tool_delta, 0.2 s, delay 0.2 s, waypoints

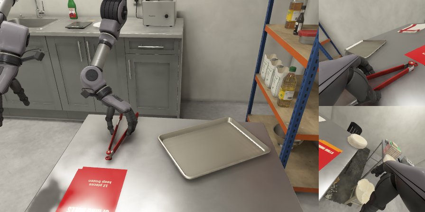R -440 384 633, 0 100 0, -29 0 -96, 96, tips 15 -12 123, 26 105 124, 5 106 125, -16 106 122, -40 102 103. L -144 535 738, 2 94 -34, -99 8 15, 44, tips 15 -16 125, 23 -76 126, 5 -76 125, -13 -77 122, -35 -81 110. Base. Camera 554, 0 50 86, 100 1 0

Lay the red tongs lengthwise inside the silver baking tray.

R500500500 L500500501500500499495t500498500i499508500m500502500r500501500l500500500 B500500500
